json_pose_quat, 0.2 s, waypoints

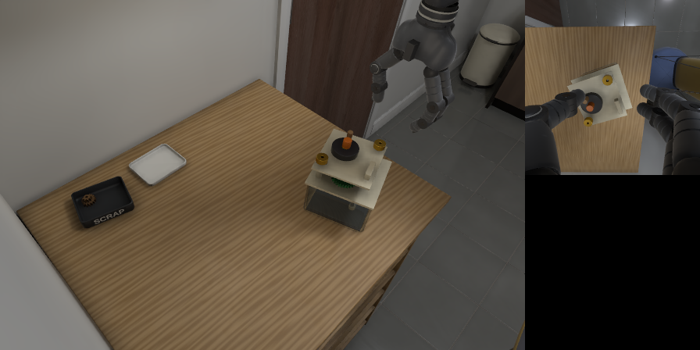R 558 -235 275, 1 2 -100, -98 17 -1, 80, tips 0 -53 177, 15 50 178, -15 50 178. Base. Camera 386 428 754, 41 -53 -74, -77 -63 3
{"arm": {"position": [0.558, -0.235, 0.275], "rotation": [0.010, -0.642, 0.766, 0.002], "gripper": 0.080, "thumb": [0.000, -0.053, 0.177], "index": [0.015, 0.050, 0.178], "middle": [-0.015, 0.050, 0.178]}, "base": [0.000, 0.000, 0.000]}

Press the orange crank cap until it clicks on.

{"arm": {"position": [0.534, -0.280, 0.278], "rotation": [0.006, -0.643, 0.766, 0.001], "index": [0.015, 0.051, 0.178]}}
